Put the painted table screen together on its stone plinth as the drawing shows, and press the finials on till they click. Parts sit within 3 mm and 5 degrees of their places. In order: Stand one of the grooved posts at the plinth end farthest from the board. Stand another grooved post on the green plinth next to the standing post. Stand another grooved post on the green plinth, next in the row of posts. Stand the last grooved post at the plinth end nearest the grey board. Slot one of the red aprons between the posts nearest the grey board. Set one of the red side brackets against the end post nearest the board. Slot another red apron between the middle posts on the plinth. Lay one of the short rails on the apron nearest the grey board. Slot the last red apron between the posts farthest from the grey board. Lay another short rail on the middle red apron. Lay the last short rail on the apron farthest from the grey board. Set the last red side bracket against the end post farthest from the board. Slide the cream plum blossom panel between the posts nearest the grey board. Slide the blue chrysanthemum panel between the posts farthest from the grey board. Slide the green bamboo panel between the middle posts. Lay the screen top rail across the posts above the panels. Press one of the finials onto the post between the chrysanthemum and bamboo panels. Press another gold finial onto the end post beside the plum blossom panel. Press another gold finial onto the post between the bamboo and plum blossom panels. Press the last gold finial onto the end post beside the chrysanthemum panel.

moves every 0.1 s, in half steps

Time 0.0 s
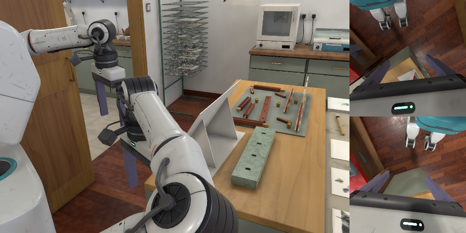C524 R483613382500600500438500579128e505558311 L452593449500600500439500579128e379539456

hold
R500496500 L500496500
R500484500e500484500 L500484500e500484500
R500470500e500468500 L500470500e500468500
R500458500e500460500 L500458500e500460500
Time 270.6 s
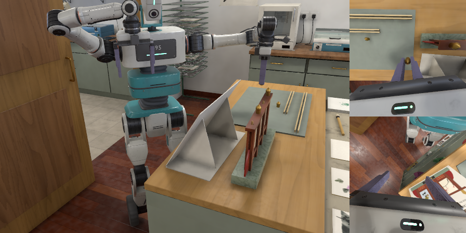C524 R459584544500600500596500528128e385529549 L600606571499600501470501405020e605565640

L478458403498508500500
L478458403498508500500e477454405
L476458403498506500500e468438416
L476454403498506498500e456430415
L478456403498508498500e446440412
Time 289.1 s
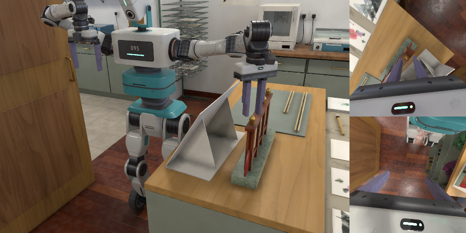C524 R399584574500600500590500457128e347529627 L562597469500600500406500467037e562556540

L433446531
L432466533
L443482528
L462492520
L479496512
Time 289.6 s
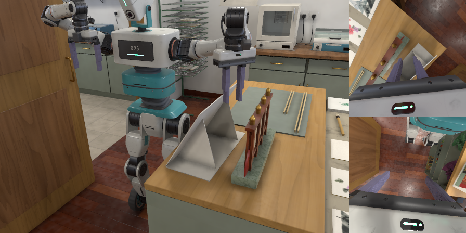C524 R398584574500600500590500457128e346529627 L548590476501600500405501467037e564554542

L487498505
hold
L496500500
hold
L500500500
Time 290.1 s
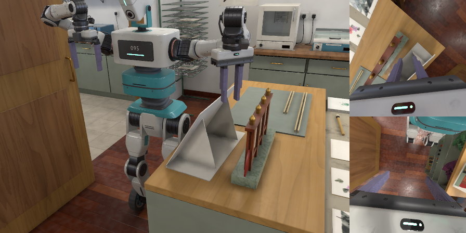C524 R399584574500600500590500457128e346529627 L546589476501600500405500467037e564554541

hold
hold
hold
hold
hold
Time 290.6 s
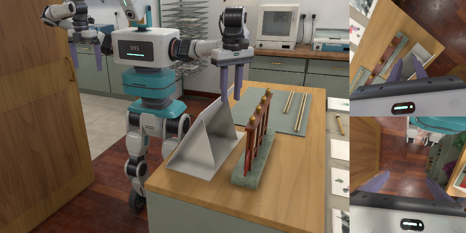C524 R399584574500600500590500457128e346529627 L546589476500600500405500467037e564554541

done
